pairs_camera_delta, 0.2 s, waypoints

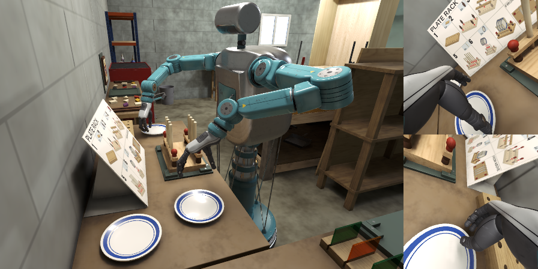R -296 -38 1273, 6 83 55, -35 54 -77, 23, tips 15 28 124, 24 66 126, 6 66 125. L -15 116 778, -1 92 39, 95 -12 30, 96, tips 15 12 123, 21 -106 124, 4 -106 125. Base. Camera 516, 1 -92 -39

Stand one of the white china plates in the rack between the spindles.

R: position x=+0 y=+3 z=+1 grip=-1 thumb thumb_x=-1 thumb_y=+0 thumb_z=+0 index index_x=+0 index_y=+0 index_z=+0 middle middle_x=+0 middle_y=+0 middle_z=+0 | L: position x=+0 y=+0 z=+0 | base forward=+0 left=+0 turn_left=+0.0
